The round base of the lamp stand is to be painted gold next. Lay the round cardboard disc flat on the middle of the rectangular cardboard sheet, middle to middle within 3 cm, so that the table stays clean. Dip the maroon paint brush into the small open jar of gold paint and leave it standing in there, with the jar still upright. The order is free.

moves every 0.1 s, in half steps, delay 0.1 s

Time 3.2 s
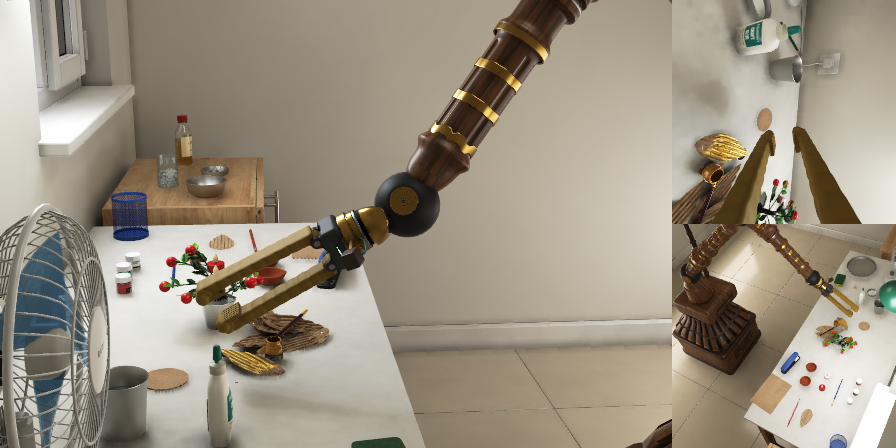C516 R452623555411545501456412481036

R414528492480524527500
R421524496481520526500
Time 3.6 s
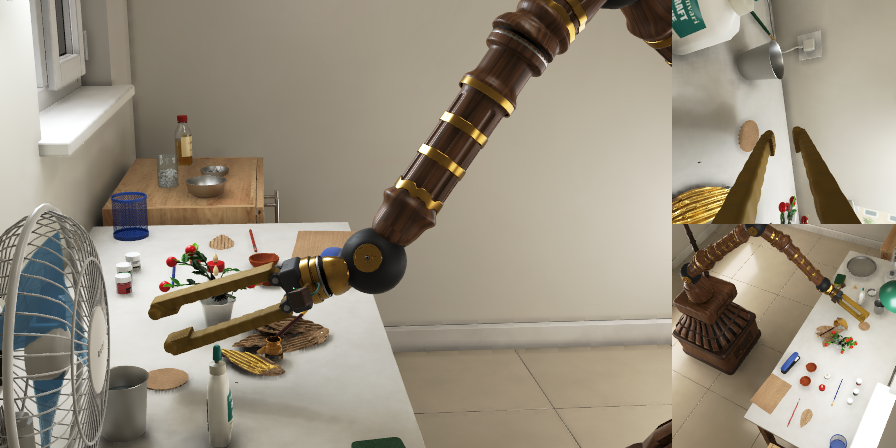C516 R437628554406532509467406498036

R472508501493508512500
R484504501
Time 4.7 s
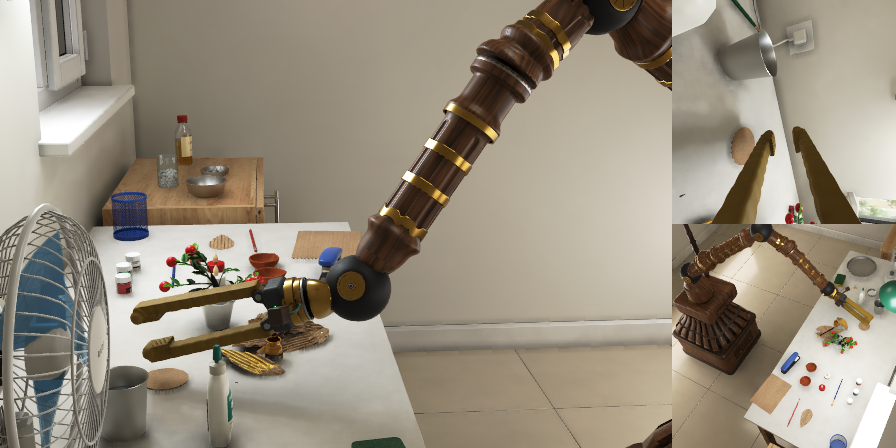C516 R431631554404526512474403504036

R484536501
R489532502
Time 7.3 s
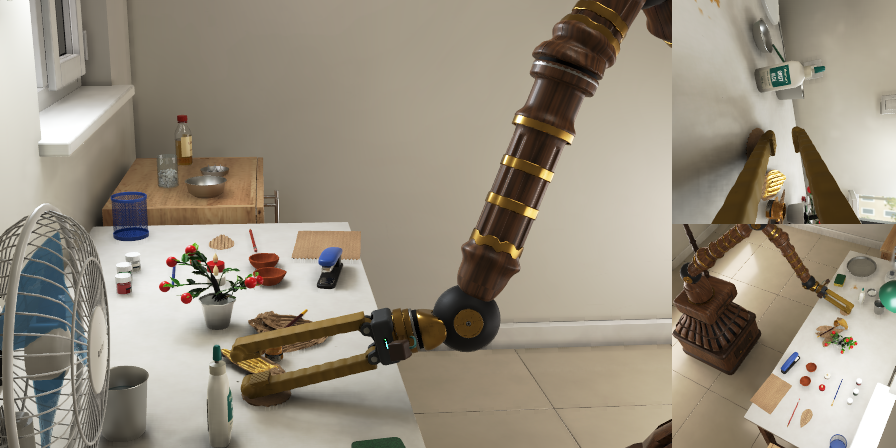C516 R471639541403525502475403501034

R553508502
R554506505500498497500
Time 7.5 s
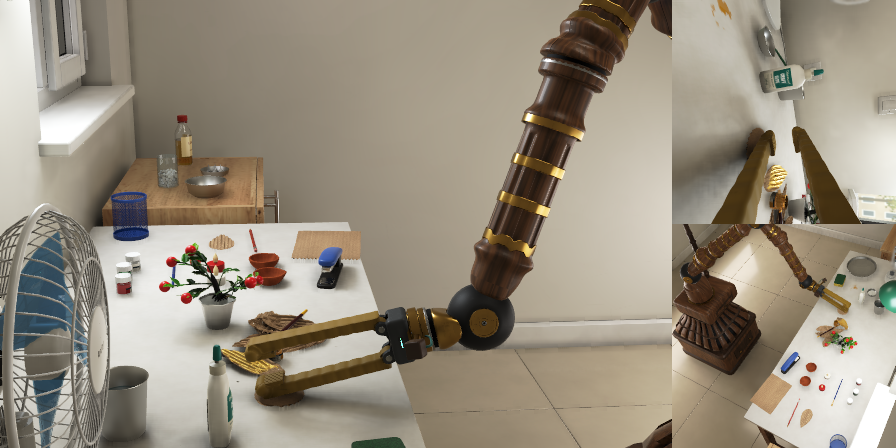C516 R476639540403525501475403500033

R555506506498498499500
R554506508501496498500
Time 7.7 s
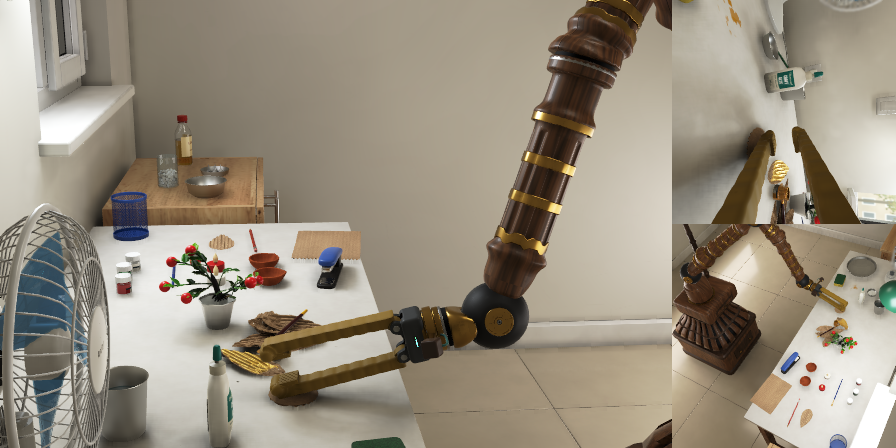C516 R481639541403525500475403500034

R553506509501496498500
R553506509
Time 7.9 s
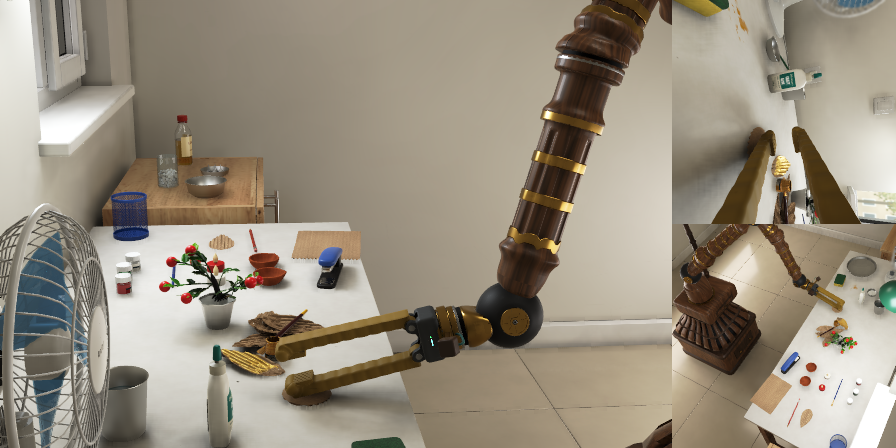C516 R486639541403525499475403500034

R552508511500498497500
R552506511
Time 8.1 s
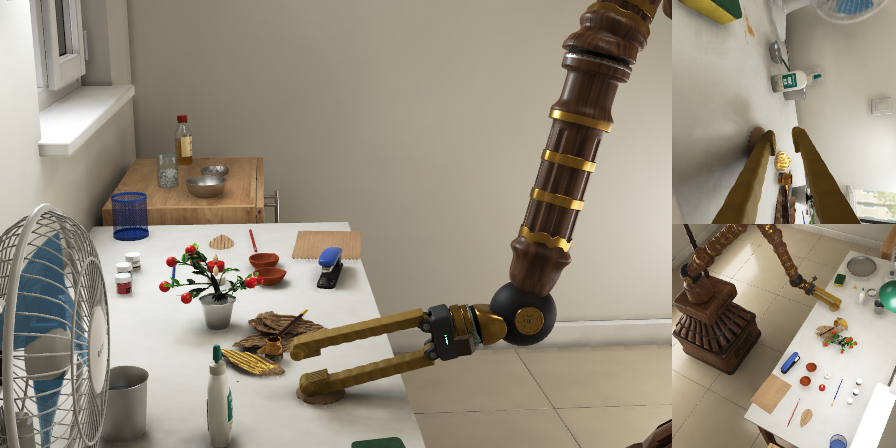C516 R493639542403525497475403499034

R552506514501498498500
R554506515501496498500
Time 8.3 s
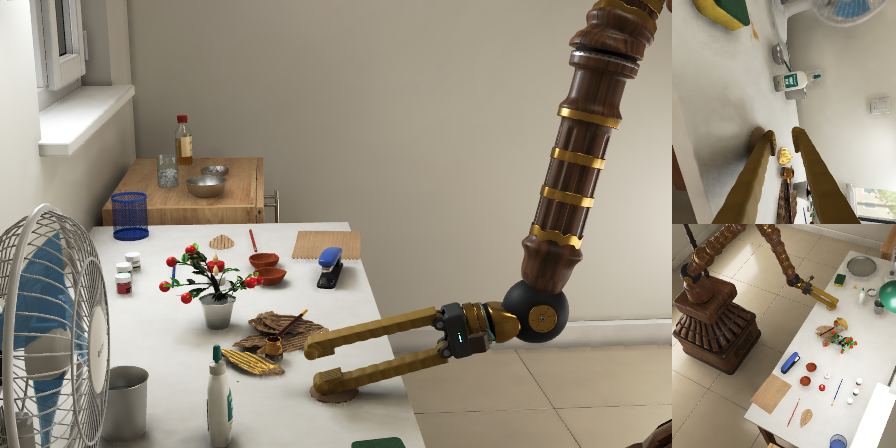C516 R498639543403525496475403500034

R553506516
R551506515501498498500
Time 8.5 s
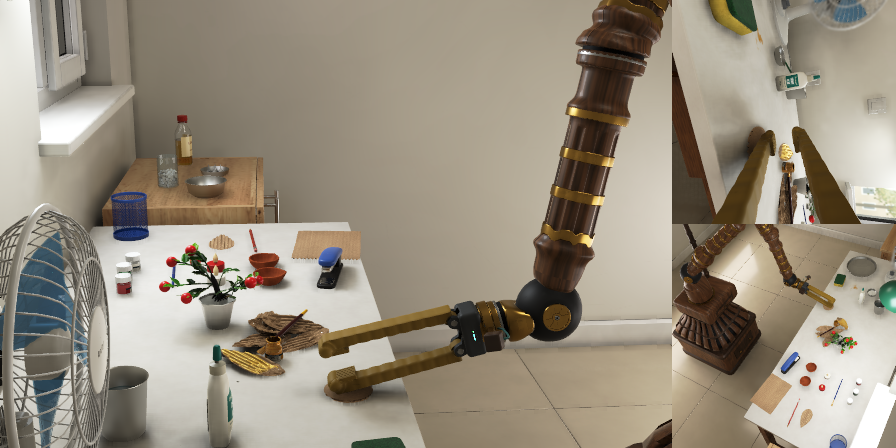C516 R502639544403525495475403499034

R550506517501498498500
R549506518501498498500
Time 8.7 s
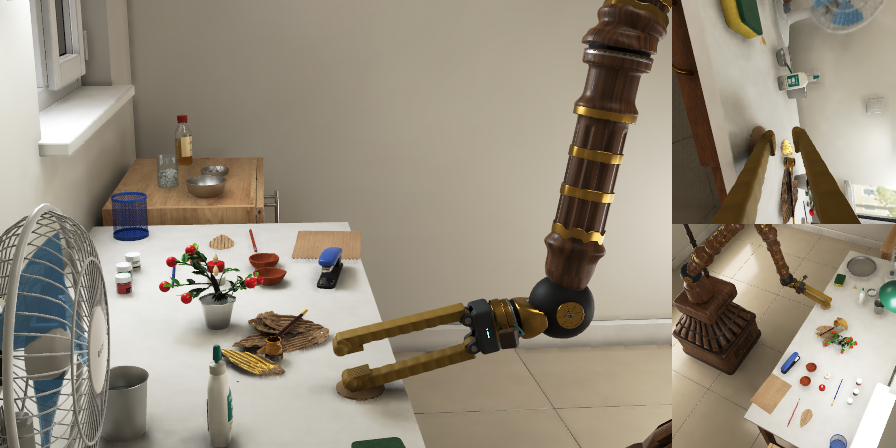C516 R507639546403525494475403499034

R545506516500498497500
R535506513
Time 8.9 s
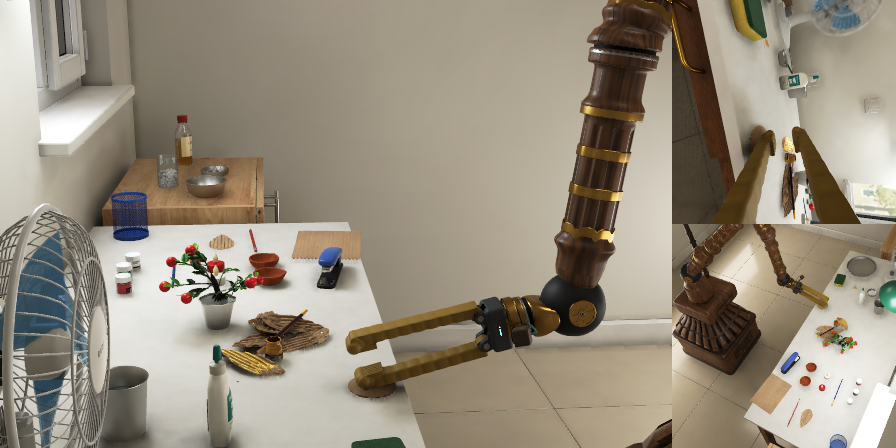C516 R512639548403525493475403498034

R523506509
R514506505501500498500
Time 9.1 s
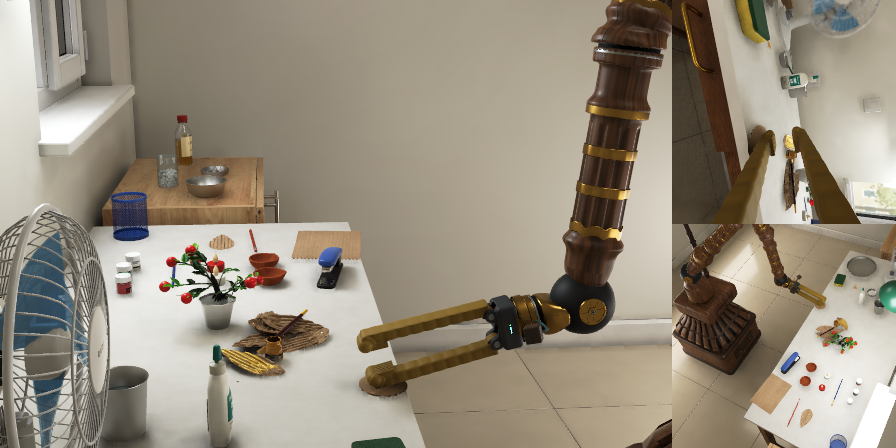C516 R516639549403525493475403499033

hold
hold
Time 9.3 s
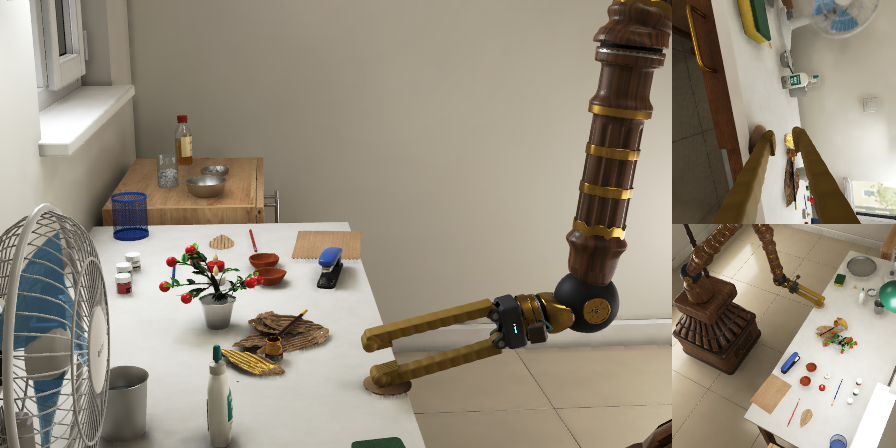C516 R517639549403525493475403498034

hold
R509504502
R516504502
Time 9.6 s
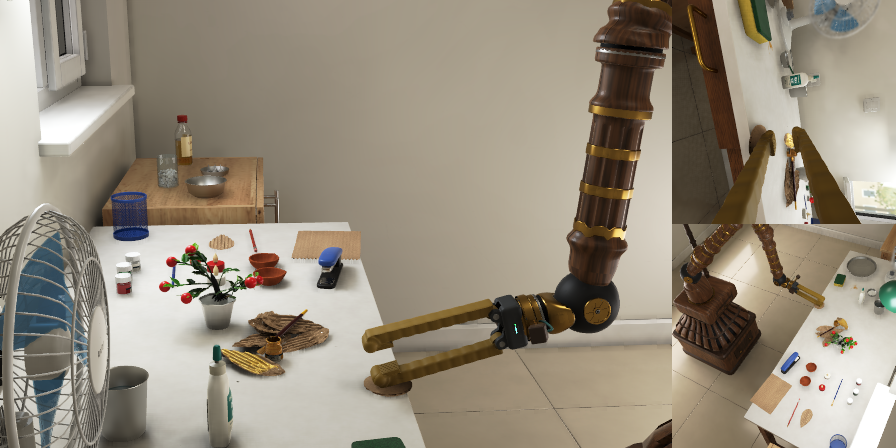C516 R517639549403525493475403498034

R520506503
R518504503
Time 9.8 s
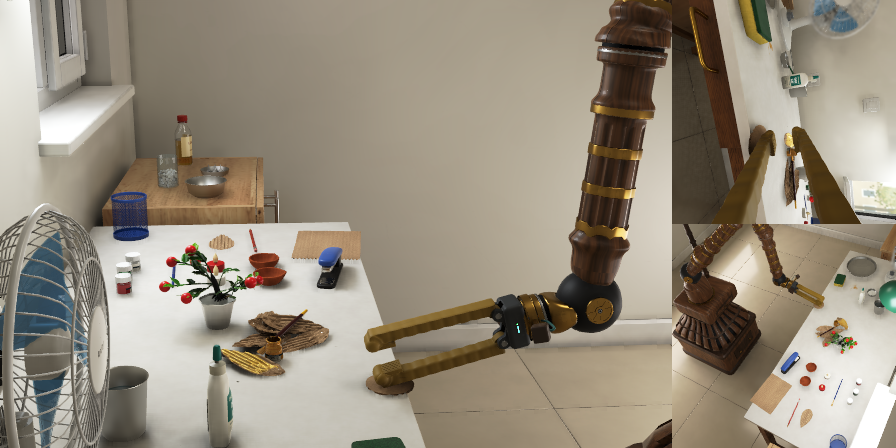C516 R519639549403525493475403498034

R510494503
R506484502
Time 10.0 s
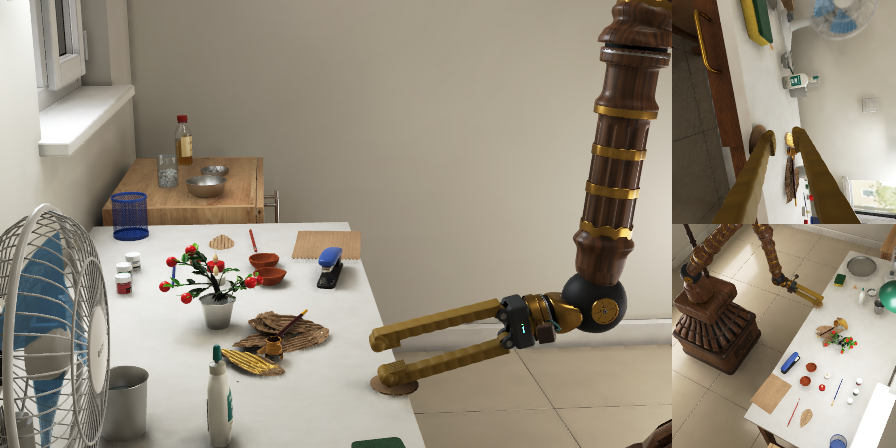C516 R520639549403525493475403498034

R513484502500500500500
R528492503
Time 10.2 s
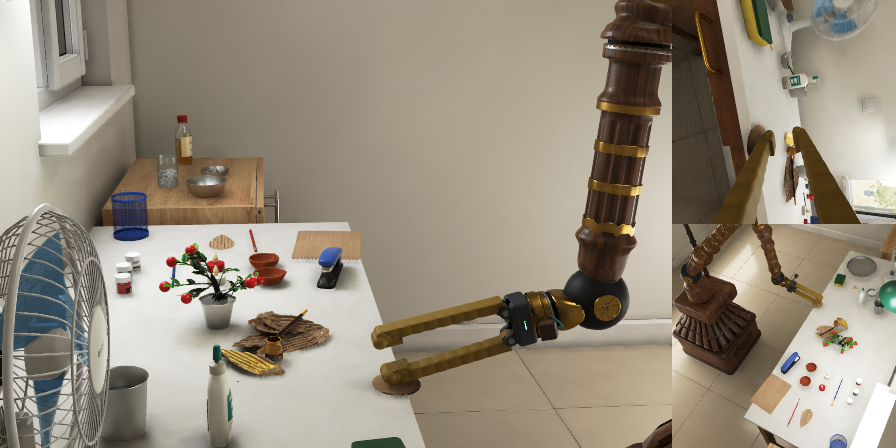C516 R521637550404525493475403498036

R549496504499498504500
R566500504500498507500
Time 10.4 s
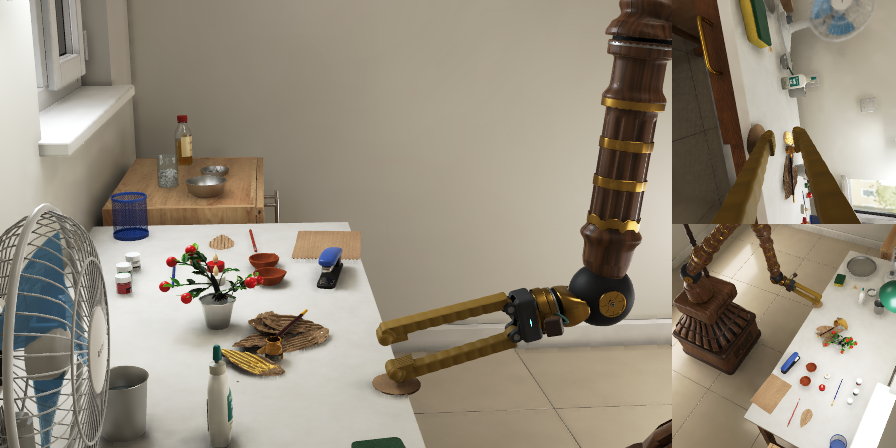C516 R525636550403525492475403498036

R568510503500500510500
R555524503500500510500
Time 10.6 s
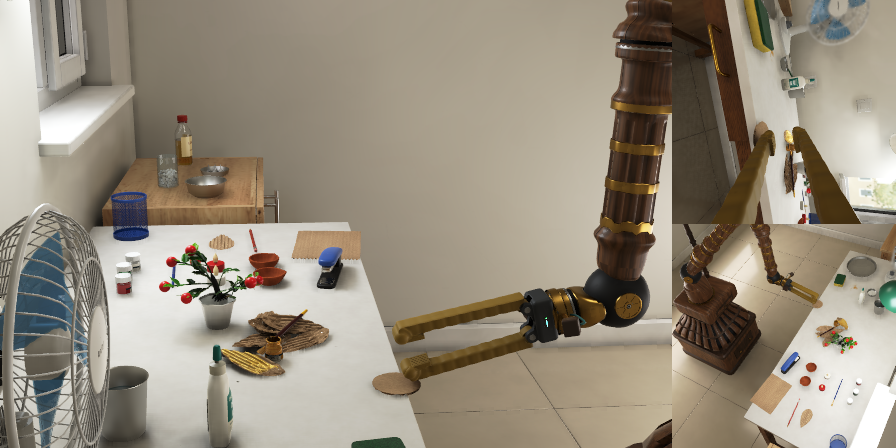C516 R530636550403523491477403498036

R533540502500500510500
R513550499497502510500
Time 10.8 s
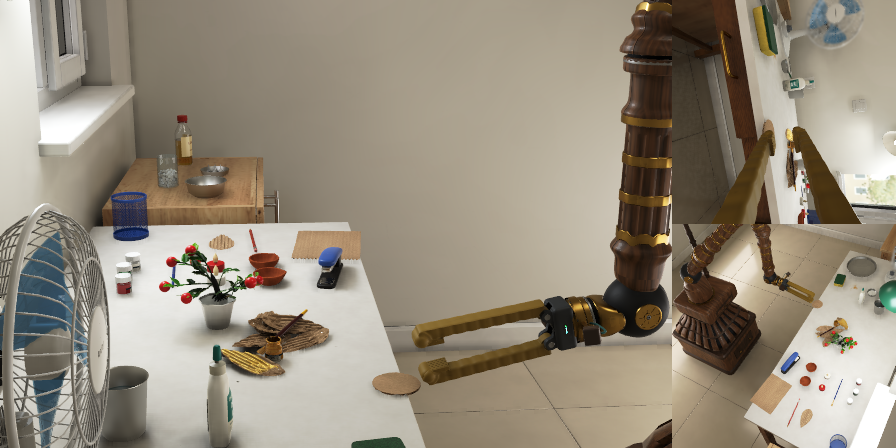C516 R537639551402520491480402498036

R503546500498502509500
R502532501
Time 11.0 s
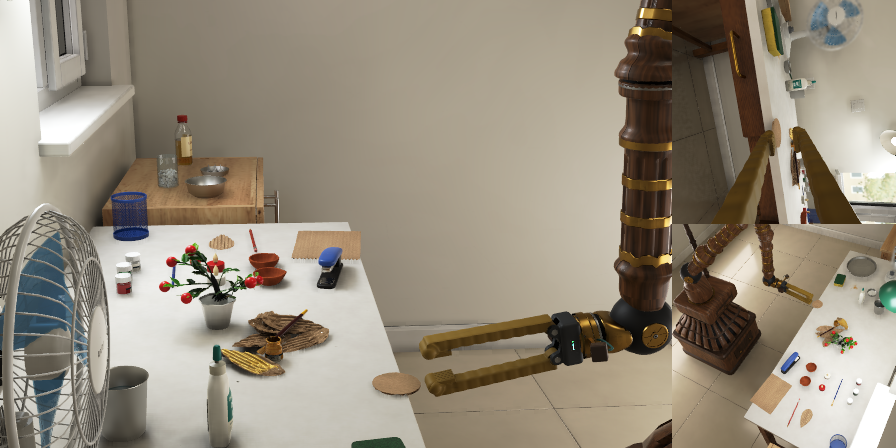C516 R538644551402517492483401499036

R502516501500500503500
hold
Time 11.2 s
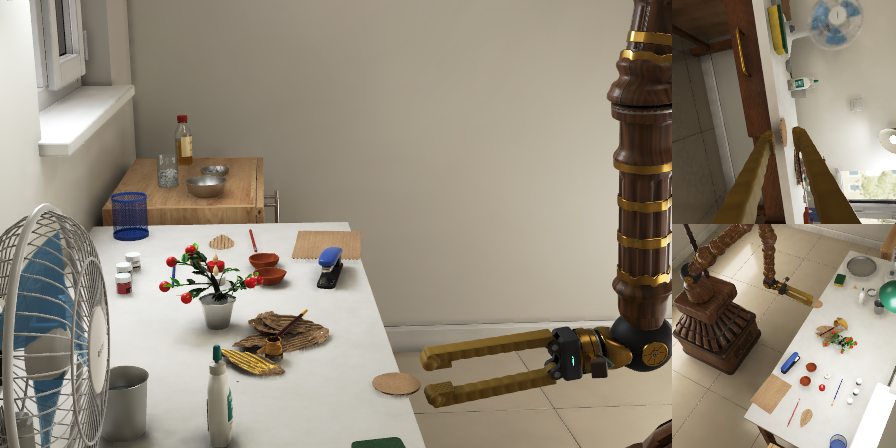C516 R538648551401515492485401499036

hold
hold
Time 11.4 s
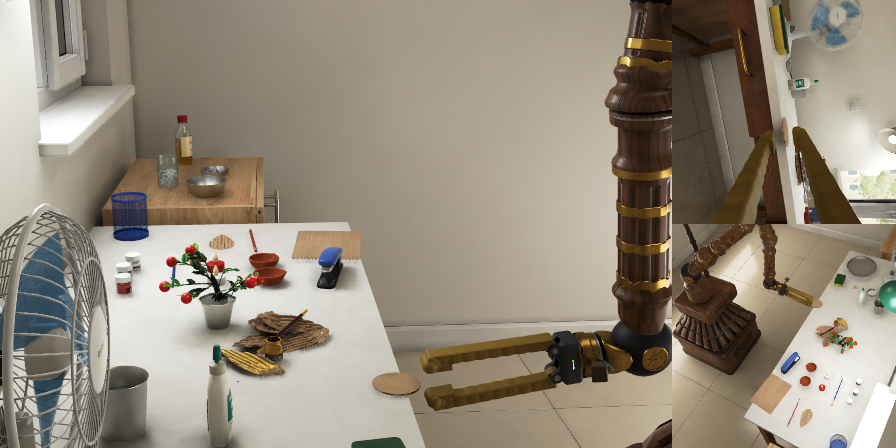C516 R538648551401514492486401499036

R493498500
R486498499
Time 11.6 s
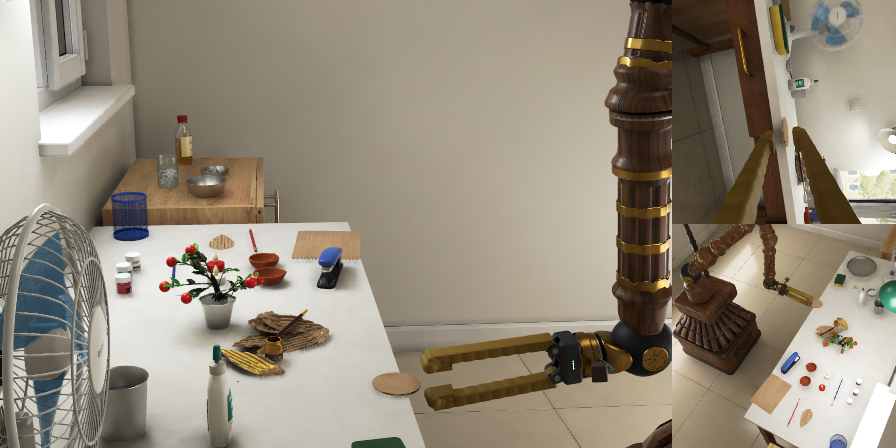C516 R538648551401514492486401499036

R477498498
R472498497
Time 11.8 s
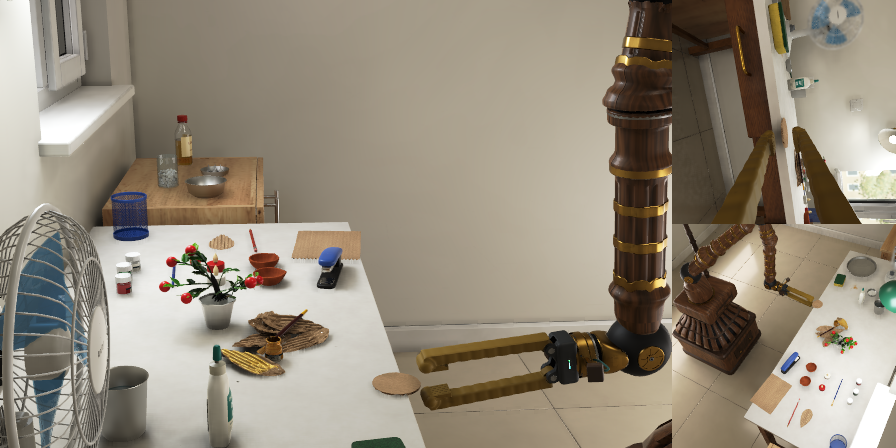C516 R536648551401514492486401499036

R476498499
R483500500500500500500
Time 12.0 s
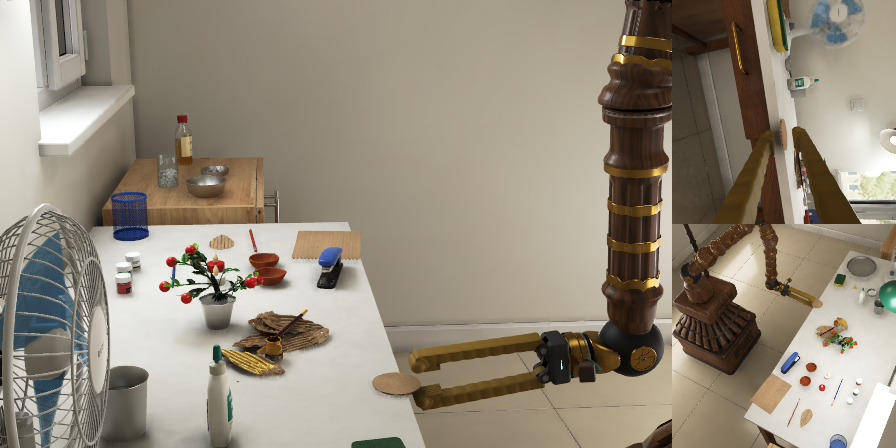C516 R533648550401514492486401499036

R491500498
hold
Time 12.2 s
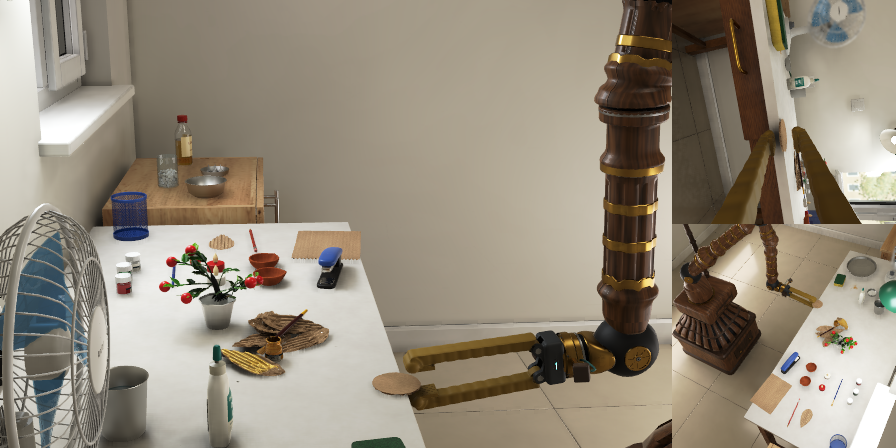C516 R532648550401514492486401499036

hold
R500498500500500500464
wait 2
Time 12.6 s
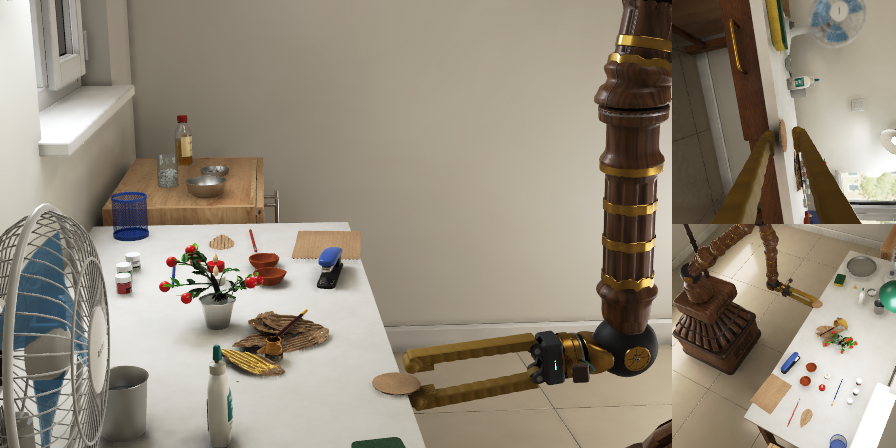C516 R532648550401514492486401499036

hold
hold
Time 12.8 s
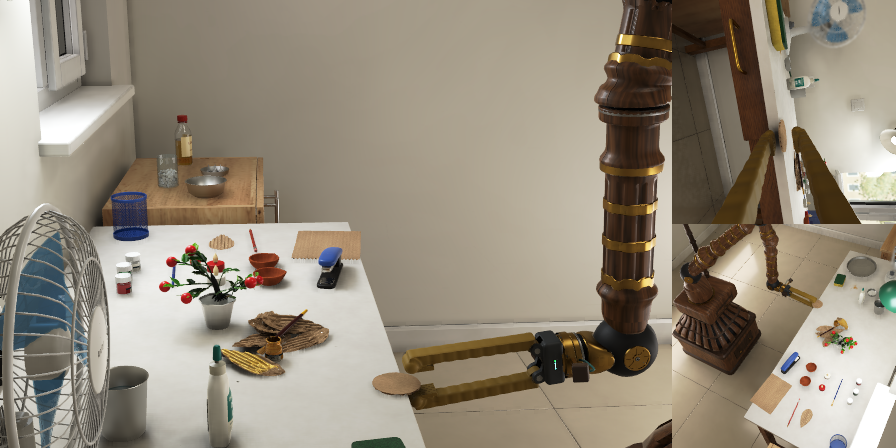C516 R532648550401514492486401499031

hold
hold
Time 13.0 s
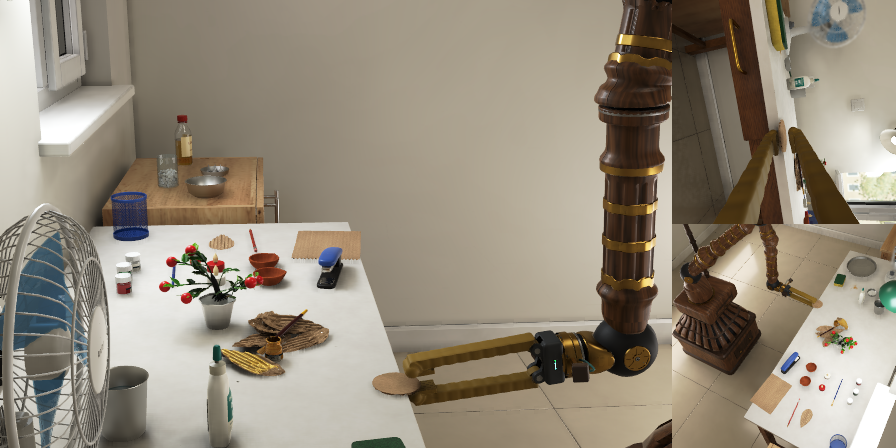C516 R532648550401514492486401499015

hold
hold
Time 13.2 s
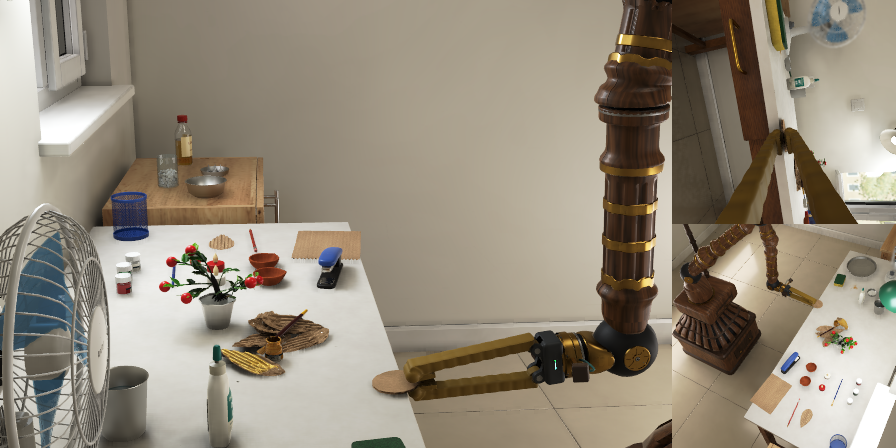C516 R532648550401514492486401499003

hold
R497496500
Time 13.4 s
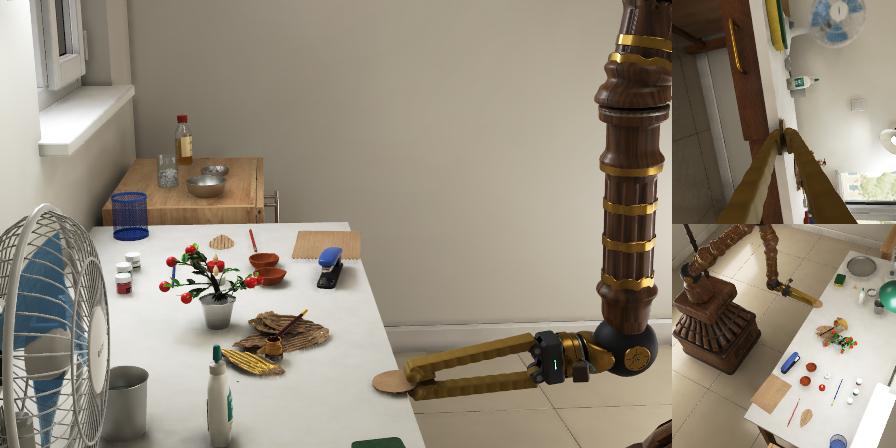C516 R532648550401514492486401499002

R493488500
R486476499
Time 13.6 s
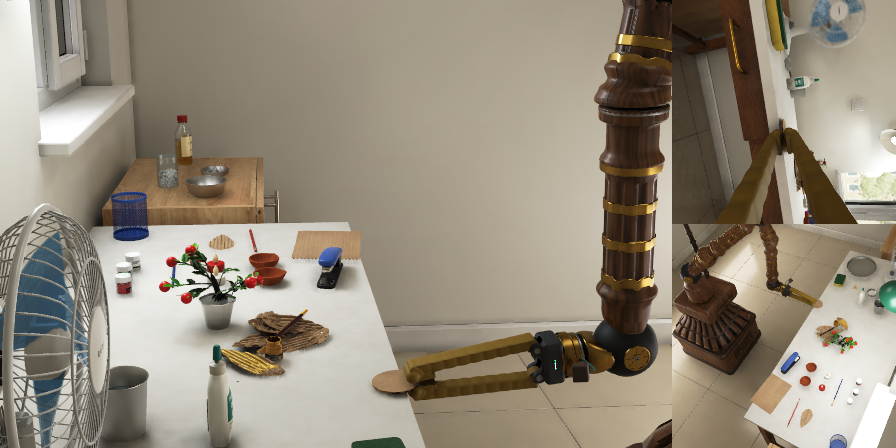C516 R531648550401514492486401499002

R478464499
R472458497
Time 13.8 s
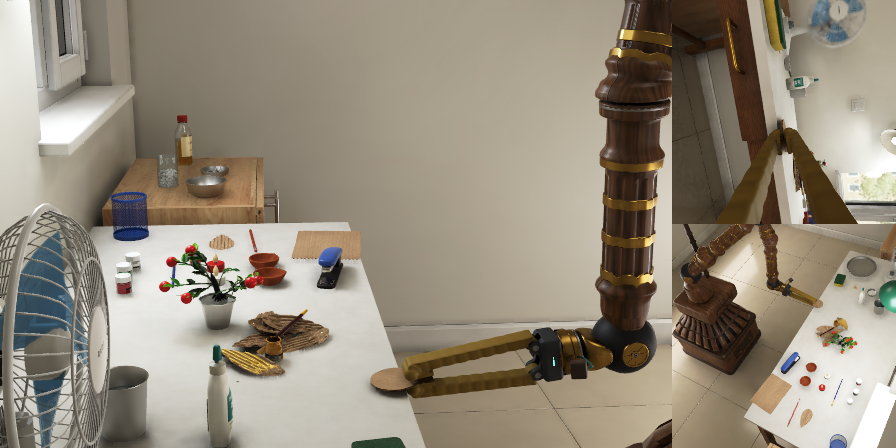C516 R531646550401515492485401499002

R481472499
R490482500
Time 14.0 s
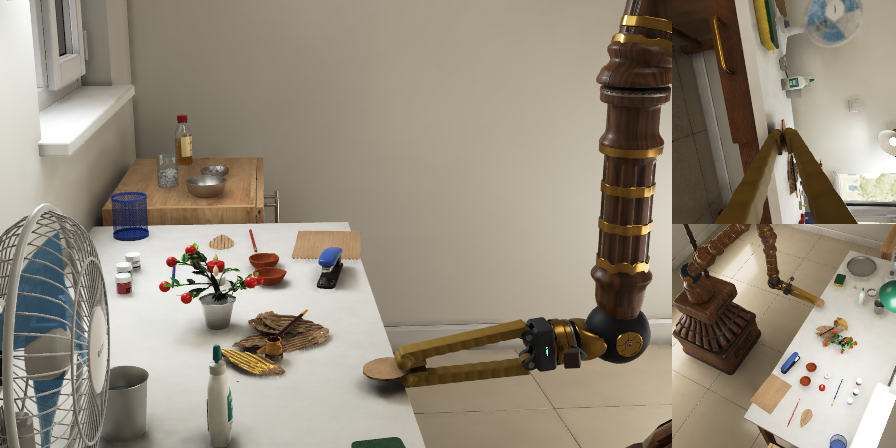C516 R527641550401514492486401499002

hold
R500496500
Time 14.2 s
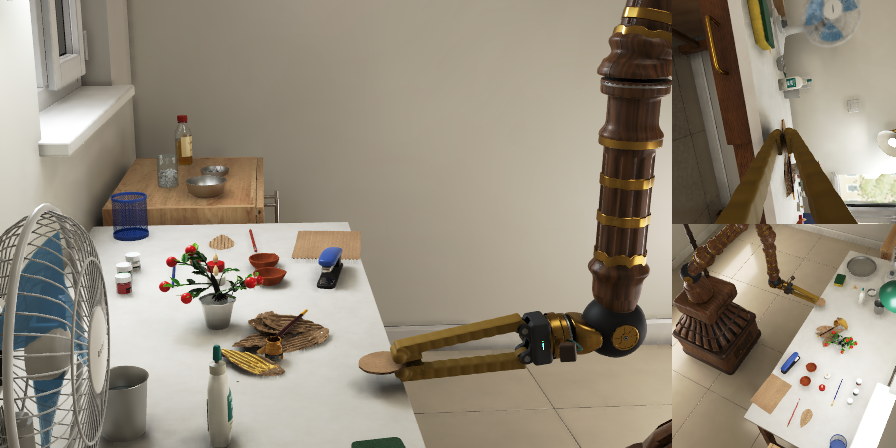C516 R526639550401514492486401499002

hold
hold
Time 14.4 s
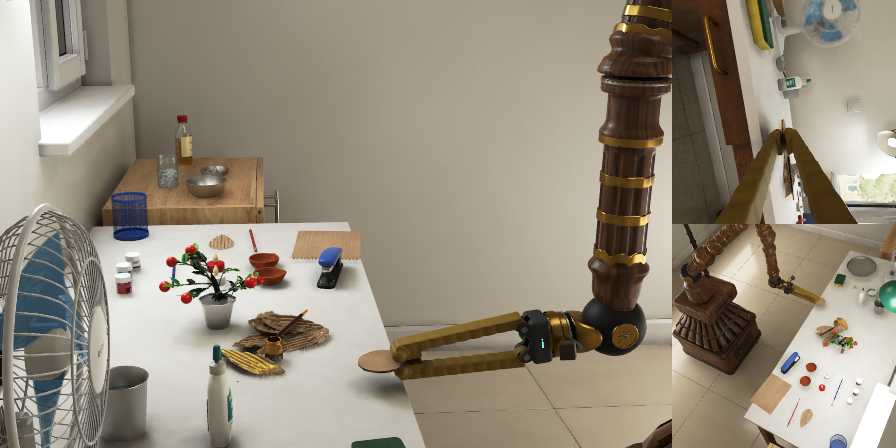C516 R526639550401514492486401499002

R493492512498500499500
R483484527494500498500
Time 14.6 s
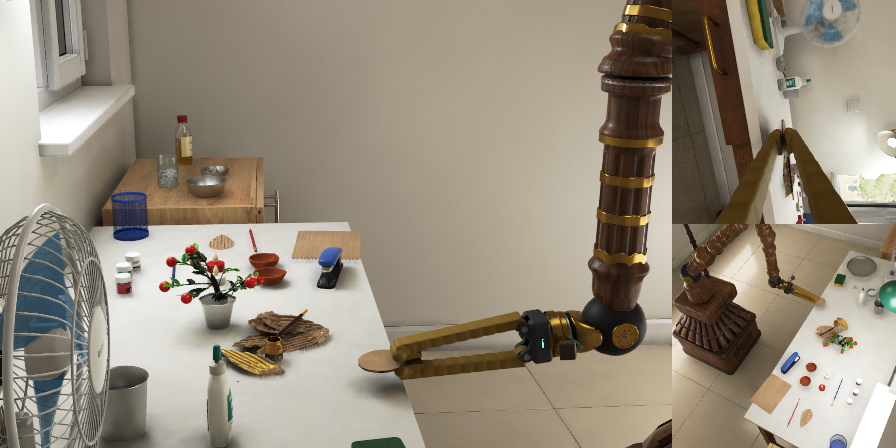C516 R526639550401514492486401499002

R470470547491498496500
R461458566488496496500
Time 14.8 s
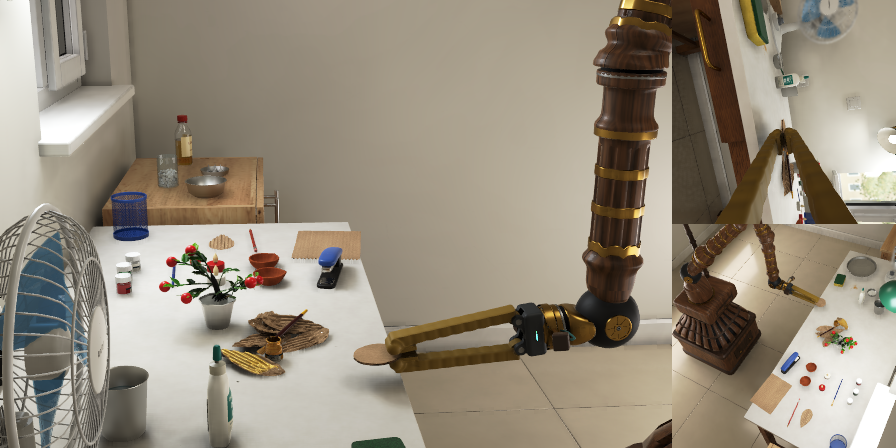C516 R524637553401515492485401501002

R456450580486496495500
R457452585488496493500
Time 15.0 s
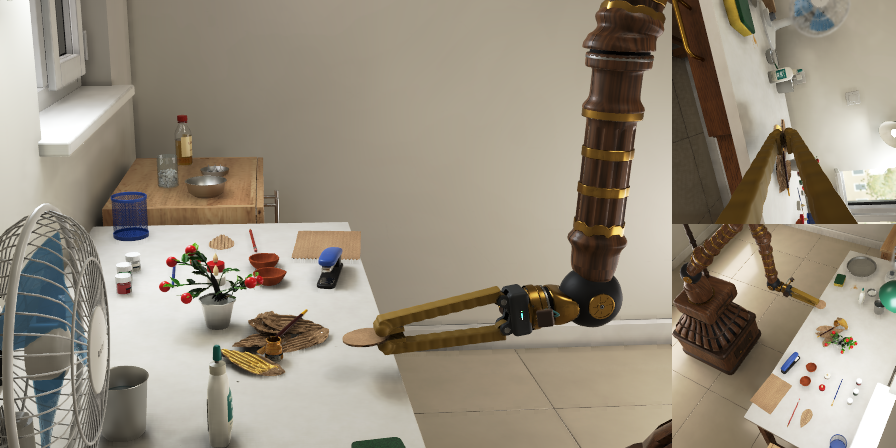C516 R519632561402516490484402506002

R466464594490498493500
R475476601492498491500
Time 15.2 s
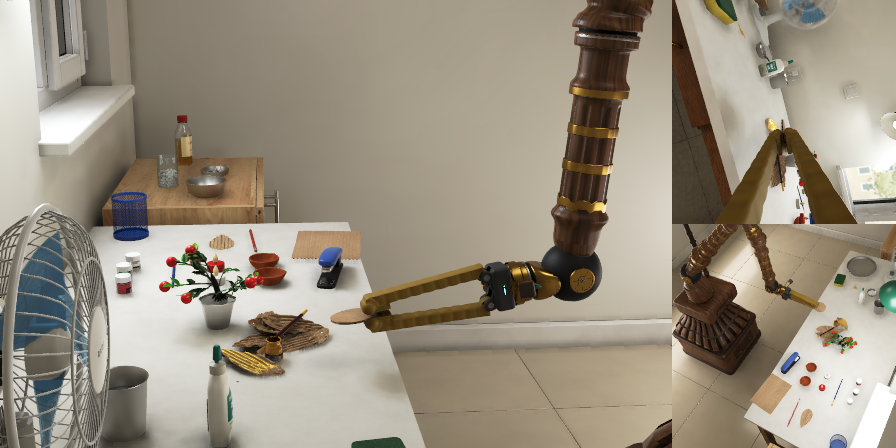C516 R515627571402517488481402510002

R485486605491498488500
R489492609492498487500
